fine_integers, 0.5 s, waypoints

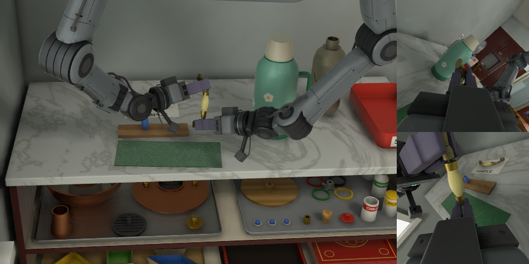R 201 75 105, 45 83 -32, 77 -55 -33, 7. L 235 73 210, 55 -84 4, -70 -43 57, 14. Base. Camera -1371 81 1043, 85 0 -52, 2 -100 3
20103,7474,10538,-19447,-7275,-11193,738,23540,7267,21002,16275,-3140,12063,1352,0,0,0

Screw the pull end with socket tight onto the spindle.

20103,7607,10764,-18558,-7890,-10738,0,23522,7231,20919,15762,-3619,11350,9,-2,-4,-3
